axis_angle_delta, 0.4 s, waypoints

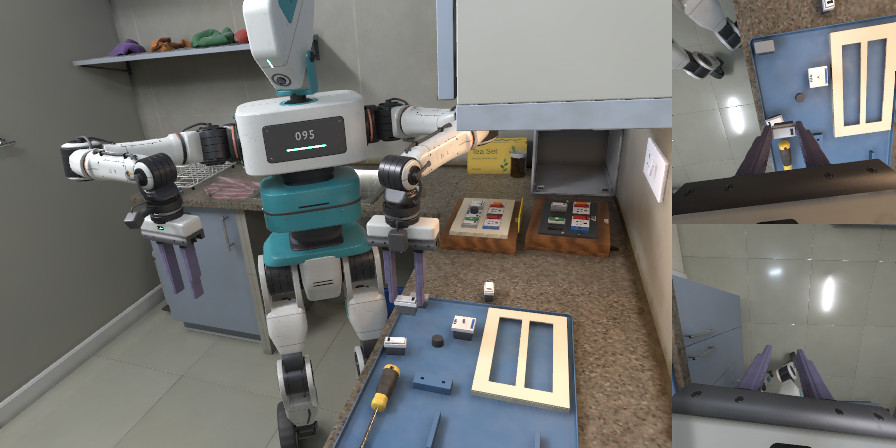R 420 -301 174, 0 0 -100, -61 -79 0, 46. L 533 140 138, 1 0 -100, 51 86 1, 44. Base. Camera 1340 -59 666, -92 8 -39, 14 98 -11

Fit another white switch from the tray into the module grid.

right position: 0.0 0.0 0.0; rotation: -0.90 -0.42 -0.09 0.1
left position: -9.8 12.0 0.0; rotation: -0.41 0.71 -0.58 0.9; gripper: 3.4
base: 0.0 0.0 0.0
